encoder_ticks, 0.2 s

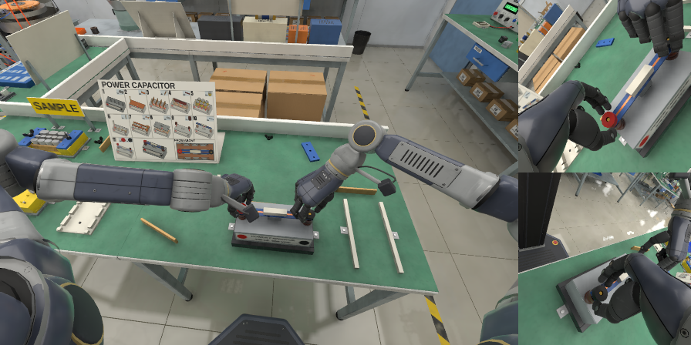R joints 40 80 -94 86 117 -78 -81, 411 -94 135, 0 0 -100, -53 85 0, 32, tips 15 23 124, 24 71 126, 6 70 125, -10 40 66, -21 39 60. L joints 46 88 -108 124 43 -60 71, 410 91 135, -1 0 -100, -93 37 1, 32, tips 15 -23 124, 24 -70 125, 6 -70 126, -10 -40 66, -22 -39 60. Torso joints 593. Base. Head 6 50. Camera 109 9 650, 64 7 -77, 11 -99 0
2503,2956,983,3031,3375,1163,1132,32,15,23,124,24,71,126,6,70,125,-10,40,66,-21,39,60,2569,3051,823,3454,2535,1367,2859,32,15,-23,124,24,-70,125,6,-70,126,-10,-40,66,-22,-39,60,593,0,0,2048,2120,2618

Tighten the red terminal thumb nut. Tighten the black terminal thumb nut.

2387,2969,984,2924,3388,1002,890,32,15,23,124,24,70,126,6,70,125,-10,40,65,-21,39,59,2441,2978,860,3439,2485,1064,3166,31,16,-23,124,24,-70,125,6,-70,126,-10,-40,66,-21,-39,60,592,0,0,2048,2119,2618
